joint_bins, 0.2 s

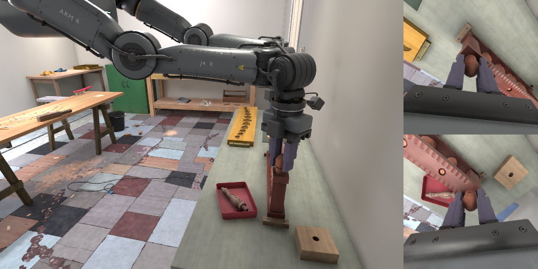R joints 47 -12 -9 41 63 -88 82, 629 -150 847, 0 0 -100, 77 -64 0, 25. L joints 54 2 -12 32 -71 -78 -73, 631 159 846, 0 0 -100, 51 -86 0, 25. Torso joints 770. Base. Camera 570 -662 1123, -23 89 -38, 97 24 -3

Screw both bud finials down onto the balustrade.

138 121 147 112 146 146 182 109 137 131 108 118 121 147 62 108 128 128 128 128
